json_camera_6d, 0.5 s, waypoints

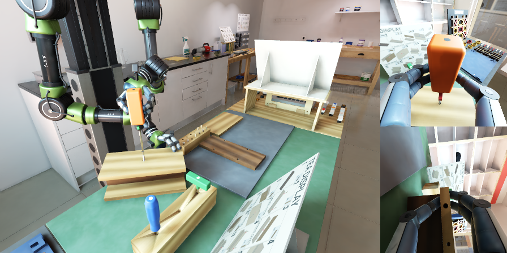R -55 98 766, 68 33 -65, -1 -89 -46, 8, tips 0 -9 144, 12 16 146, -12 16 146. L -167 -52 620, 14 76 -64, -99 9 -12, 35, tips 0 25 144, 12 -27 146, -12 -27 146. Base. Camera 534, -1 -89 -46
{"right": {"position": [-0.055, 0.098, 0.766], "rotation": [0.730, -0.323, 0.603, -0.011, -0.887, -0.461], "gripper": 0.008, "thumb": [0.000, -0.009, 0.144], "index": [0.012, 0.016, 0.146], "middle": [-0.012, 0.016, 0.146]}, "left": {"position": [-0.167, -0.052, 0.620], "rotation": [0.033, -0.646, -0.763, -0.989, 0.088, -0.117], "gripper": 0.035, "thumb": [0.000, 0.025, 0.144], "index": [0.012, -0.027, 0.146], "middle": [-0.012, -0.027, 0.146]}, "base": [0.000, 0.000, 0.000]}

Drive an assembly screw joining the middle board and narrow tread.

{"right": {"position": [-0.055, 0.098, 0.766], "rotation": [0.731, -0.322, 0.602, -0.008, -0.886, -0.464], "gripper": 0.000, "thumb": [0.000, 0.026, 0.117], "index": [0.012, -0.018, 0.127], "middle": [-0.012, -0.018, 0.127]}, "left": {"position": [-0.167, -0.040, 0.626], "rotation": [0.035, -0.636, -0.771, -0.988, 0.093, -0.121], "gripper": 0.020, "thumb": [0.000, -0.013, 0.125], "index": [0.012, 0.011, 0.129], "middle": [-0.012, 0.011, 0.128]}, "base": [0.000, 0.000, 0.000]}
